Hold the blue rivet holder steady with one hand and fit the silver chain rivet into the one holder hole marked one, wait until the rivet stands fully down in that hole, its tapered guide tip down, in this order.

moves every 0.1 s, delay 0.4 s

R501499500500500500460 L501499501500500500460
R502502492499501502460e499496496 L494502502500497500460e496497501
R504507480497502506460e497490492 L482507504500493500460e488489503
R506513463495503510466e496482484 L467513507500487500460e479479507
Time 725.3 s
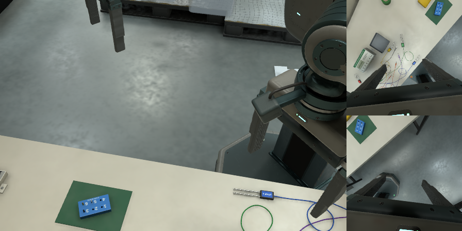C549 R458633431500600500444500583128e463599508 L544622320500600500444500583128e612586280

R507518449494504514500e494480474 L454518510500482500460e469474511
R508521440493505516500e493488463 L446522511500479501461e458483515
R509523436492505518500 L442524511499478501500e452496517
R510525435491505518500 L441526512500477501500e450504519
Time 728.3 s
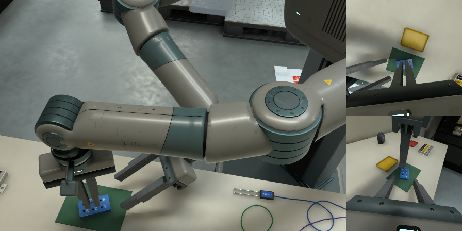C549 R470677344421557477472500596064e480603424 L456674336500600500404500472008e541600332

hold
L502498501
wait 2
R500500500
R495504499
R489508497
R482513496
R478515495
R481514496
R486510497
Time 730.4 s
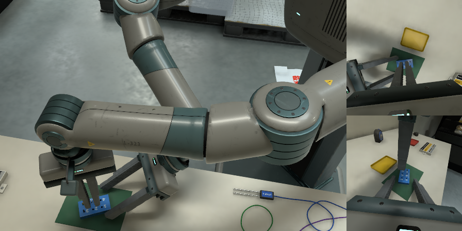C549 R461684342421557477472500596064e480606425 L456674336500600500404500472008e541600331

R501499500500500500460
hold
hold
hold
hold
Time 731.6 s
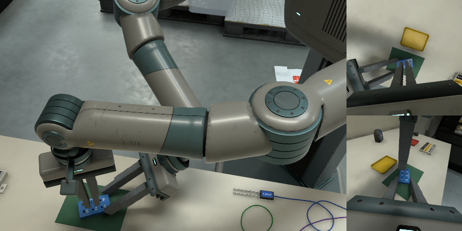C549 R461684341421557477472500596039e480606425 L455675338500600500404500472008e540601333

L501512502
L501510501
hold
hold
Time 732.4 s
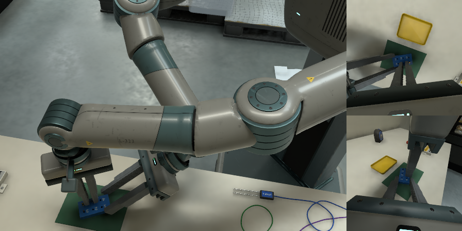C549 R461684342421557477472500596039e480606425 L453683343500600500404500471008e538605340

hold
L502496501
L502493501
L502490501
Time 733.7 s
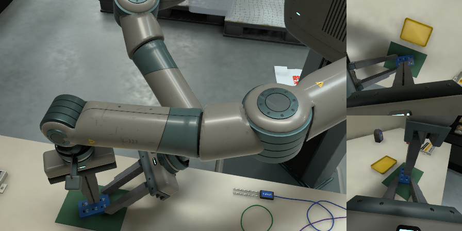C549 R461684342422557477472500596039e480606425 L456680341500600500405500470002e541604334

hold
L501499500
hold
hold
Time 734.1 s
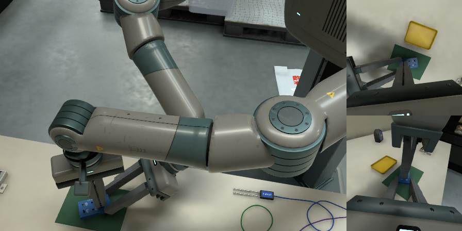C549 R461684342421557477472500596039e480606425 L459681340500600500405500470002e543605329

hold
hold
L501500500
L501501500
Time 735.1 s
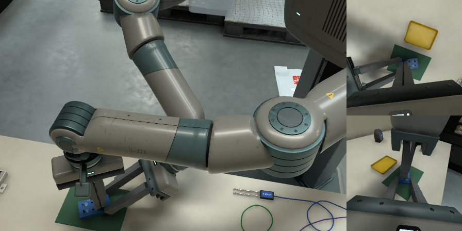C549 R461684342421557477472500596039e480606425 L459682340500600500405500470002e543605329

hold
hold
L501500501500500500514
L501500501500500500507
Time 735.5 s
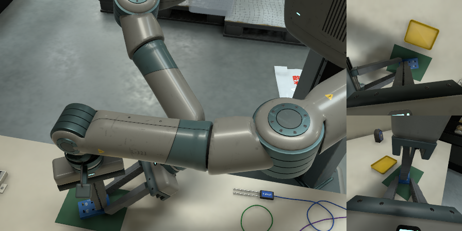C549 R461684341422557477471500596039e480606425 L459683340500600500405500470002e544606329

hold
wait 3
L501498501
L501495501
L501491500
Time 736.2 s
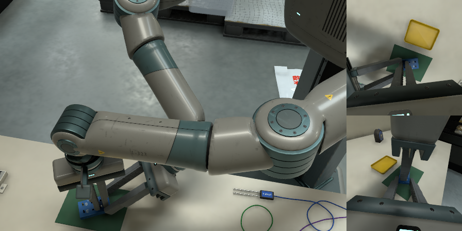C549 R461684342421557477472500596039e480606425 L459684340500600500405500470008e543607330

L502486500
L502482500
L502478500
L502477498
L503480497
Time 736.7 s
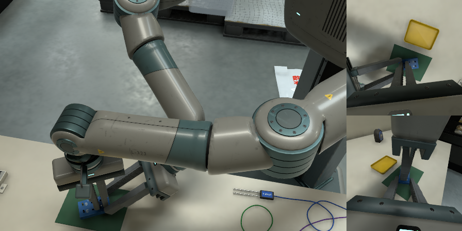C549 R461684342421557477472500596039e480606425 L459683340500600500405500470008e543606329

L503484496
L502489498
hold
hold
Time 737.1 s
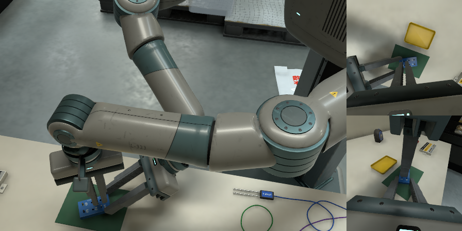C549 R461684342421557477472500596039e480606425 L459677340500600500405500470008e544603328

hold
hold
R500499501500500500531
hold
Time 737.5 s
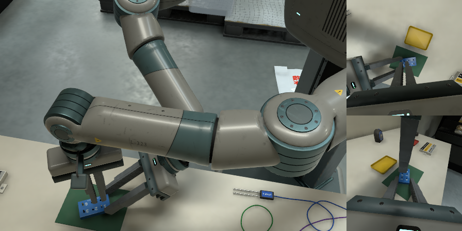C549 R461684342421557477472500596039e480606425 L459673338500600500405500470008e544601327

hold
hold
R503493501 L502494501499500500540
R507484502 L502484501499500500540
R511472503 L502471500500500500527e498482501
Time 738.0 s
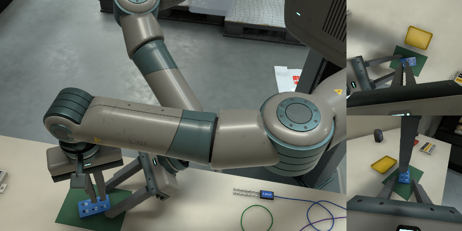C549 R461684342422557477472500596070e480606425 L459673338500600500405500470008e544601327

R512461504 L501460500
R512457504 L501455500
R509457503 L502458501500500500500
R506466503 L502466501
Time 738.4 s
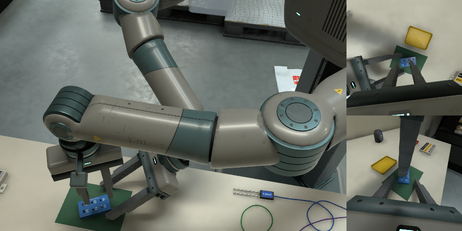C549 R462681342422557477472500596070e479604425 L459670339500600500404500470050e544598327

R503474502 L501475501
R502484501 L501484501
hold
hold
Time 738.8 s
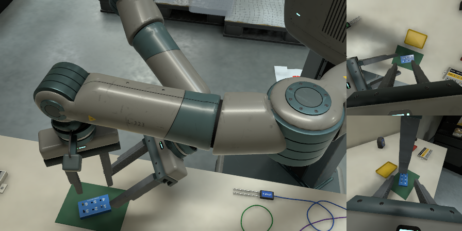C549 R466669343422557476471500596070e478597426 L459658338500600500405500470050e544592326

R501498501
hold
hold
hold
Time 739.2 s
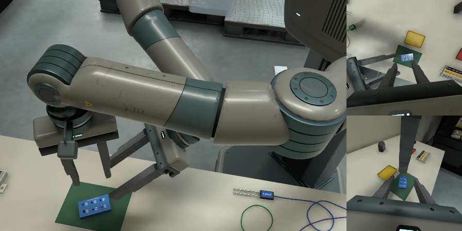C549 R466663343422558477472500596070e478593426 L459651338500600500405500470050e544588326

hold
hold
hold
hold
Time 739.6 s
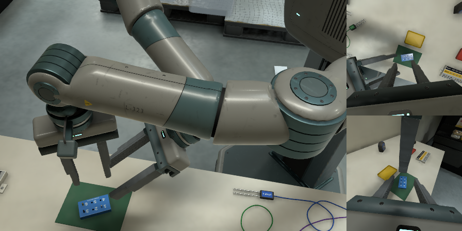C549 R466662343422557477472500596070e478593426 L459651338500600500405500470050e544588327

hold
hold
hold
hold
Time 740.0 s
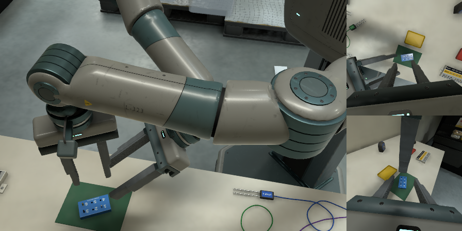C549 R466662343422557477472500596070e478593426 L459651338500600500405500470050e544588327

hold
hold
hold
hold
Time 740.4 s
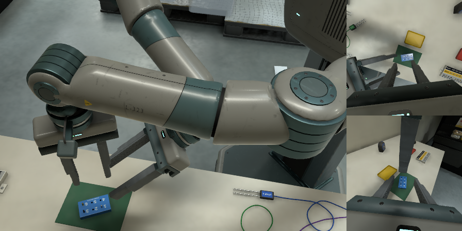C549 R466662343422557477472500596070e478593426 L459651338500600500405500470050e544588327

hold
hold
hold
hold
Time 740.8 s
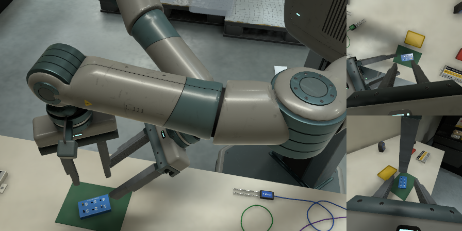C549 R466663343422557477472500596070e478593426 L459651338500600500405500470050e544588327

done
